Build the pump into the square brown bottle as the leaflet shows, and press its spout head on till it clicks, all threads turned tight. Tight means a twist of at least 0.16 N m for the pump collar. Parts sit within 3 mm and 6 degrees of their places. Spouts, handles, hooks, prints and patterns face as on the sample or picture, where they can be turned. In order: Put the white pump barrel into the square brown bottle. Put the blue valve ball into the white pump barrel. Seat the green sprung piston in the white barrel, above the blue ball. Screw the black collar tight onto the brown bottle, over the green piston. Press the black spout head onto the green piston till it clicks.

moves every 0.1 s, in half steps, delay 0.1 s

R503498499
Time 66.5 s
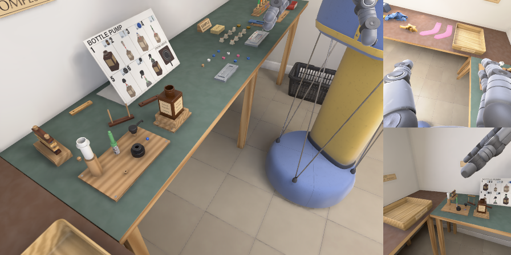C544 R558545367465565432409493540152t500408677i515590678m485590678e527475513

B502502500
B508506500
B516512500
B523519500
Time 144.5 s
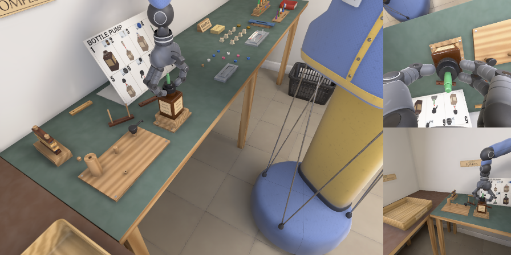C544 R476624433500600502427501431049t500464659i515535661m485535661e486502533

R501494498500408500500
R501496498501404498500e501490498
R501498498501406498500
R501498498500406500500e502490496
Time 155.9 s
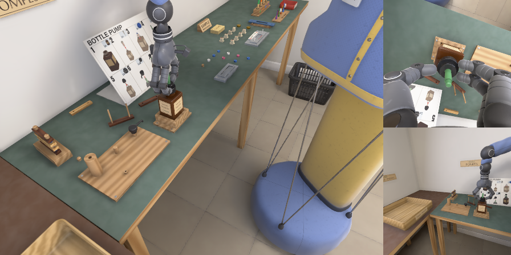C544 R475621433501600501467502406041t500467658i515531660m485531660e486501534

R498426495500490506500t500505499i500497499m500497499e521434502
R490436487499480513500t500501500i500499500m500499500e516458504
R475456477498474516500e506478496
R463478470498472516500e498490488
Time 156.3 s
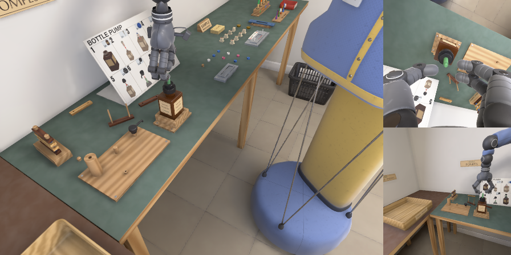C544 R473606432493600500476499403037t500470658i515529660m485529660e490488534

R454500464498470516500e493502486
R453516461497468518500e488518487
R454526464496468520500e485538494
R456532465496470520500
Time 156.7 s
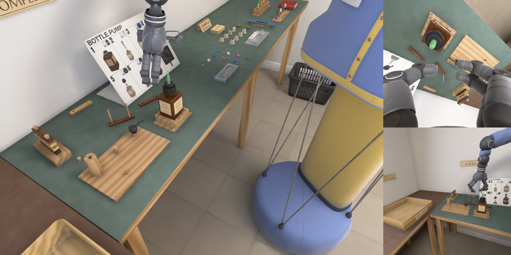C544 R463608424482598496500495400038t500469658i515530660m485529660e489487530

R457538467499470519500
R458544466500468515500
R460552466504466512500
R457556467506464511500
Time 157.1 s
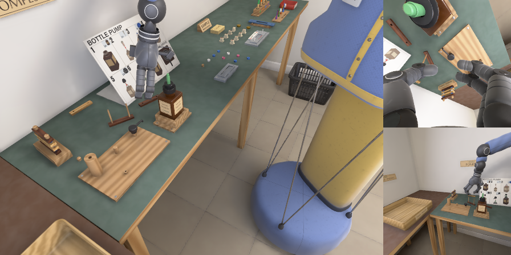C544 R453617417473596490523497403038t500469658i515530660m485529660e485494527

R463562470507464509500e481534468
R467564474507466509500e482532469
R478562480507470509500
R484558487506472507500
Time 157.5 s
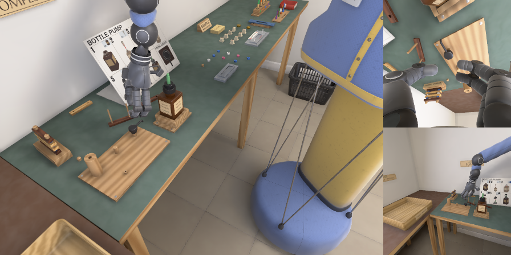C544 R445629411471595489545503411038t500469658i515530660m485529660e481500519

R493544495504480506500
R499528497502488505500
R503510497501494503500
hold
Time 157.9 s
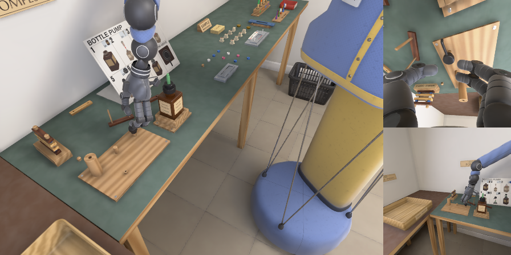C544 R442639409469594488558508419038t500469658i515530660m485529660e479506516

hold
hold
R503502499502500496500
R501506498504500491500
R497514497508500481500e491504468
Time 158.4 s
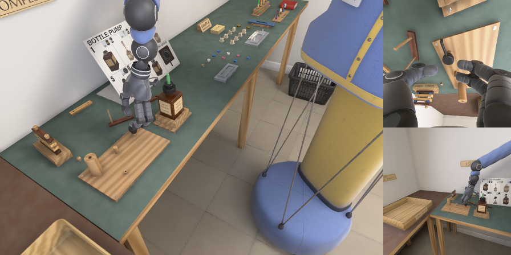C544 R442640409470595488559508420038t500469658i515530660m485529660e479507515

R493520497513498473500
R493524497515498469500
R494526498515500469500
R496524498512500477500
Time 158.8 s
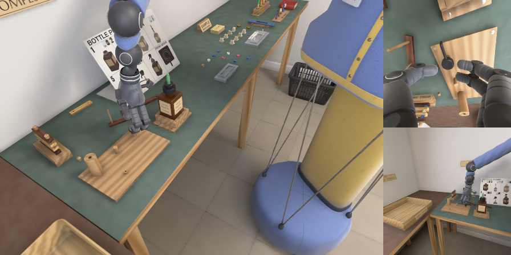C544 R441645409488599495561504421038t500469658i515530660m485529660e476508506

R499522497509500484500
R503520499
R503516499
R502510501
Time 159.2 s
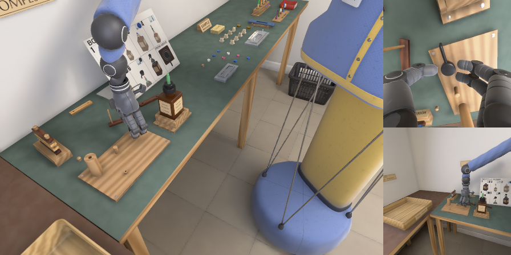C544 R441651409501600501561501421038t500469658i515530660m485529660e474511498

R503502499500500500500
hold
hold
Rt500503500i500496500m500496500
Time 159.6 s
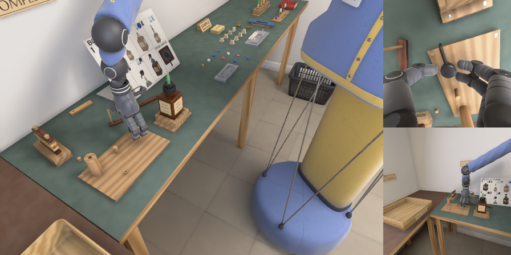C544 R441652409501600501561500421038t500469658i515530660m485529660e474512498

Rt500504500i500495500m500495500
Rt500504500i500495500m500495500
Rt500503500i500495500m500495500
Rt500503500i500495500m500495500
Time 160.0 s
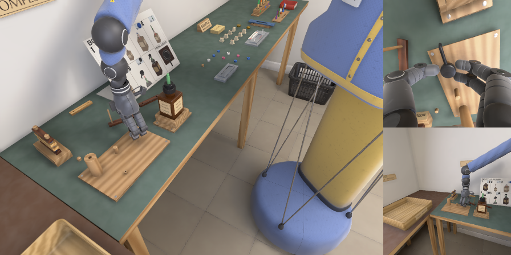C544 R441652409501600501561500421029t500473658i515525660m485525660e474512498

Rt500503500i500495500m500495500
Rt500503500i500495500m500495500
Rt500499500i500499500m500499500
Rt500505497i500495497m500495497
R502498501t500512493i500490494m500490494
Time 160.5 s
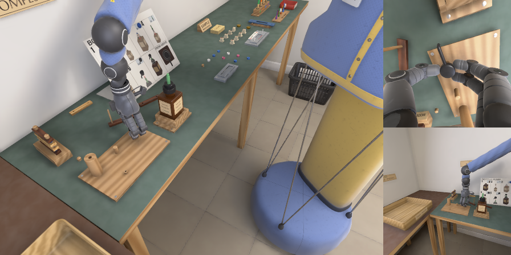C544 R441652409501600501561501421023t500475659i515521661m485520661e474512498

Rt500517491i500486493m500487493
Rt500515492
Rt500516492i500485493m500486494
hold
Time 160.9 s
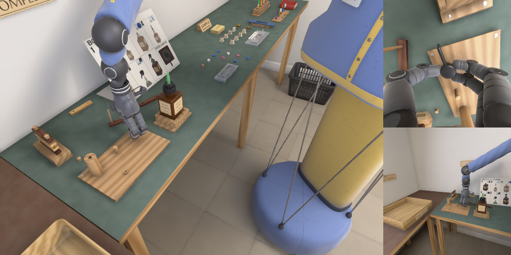C544 R441652409501600501561500421019t500477657i515520659m485519659e474513498

hold
R503484499e501492498
R503470499500502500500e503482499
R503456499500510500500
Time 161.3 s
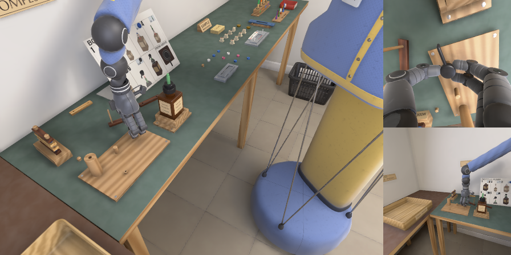C544 R441650409501600501561500421019t500477657i515520659m485519659e474512498

R504448502500518500500
R507444503500528500500
R511444505500534500500
R514446508500536500500
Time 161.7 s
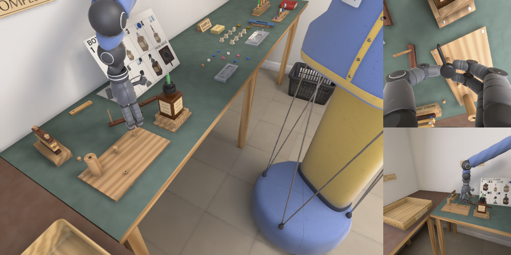C544 R442640409501600501547500412019t500477657i515520659m485519659e476507501

R517448507500536500500
R521452511500536500500e508480518
R523452514500536500500e508484523
R524452514500536500500e508488527
